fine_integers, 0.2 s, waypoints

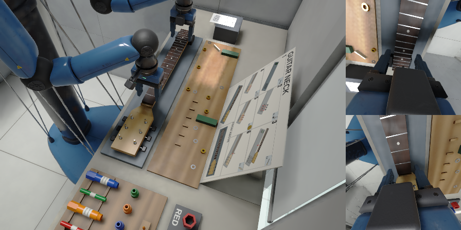R 389 -36 80, 0 0 -100, 100 -1 0, 58. L 392 320 81, 0 0 -100, -100 1 0, 68. Base. Camera 631 -537 742, -16 55 -82, 94 33 3
38854,-3647,7954,22313,22113,-46,5798,39240,32016,8073,-22109,22289,22,6790,0,0,0

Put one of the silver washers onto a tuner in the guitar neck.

40355,-4801,8227,23441,20916,-48,2298,39243,32019,8072,-22112,22298,15,6790,-4,2,-2
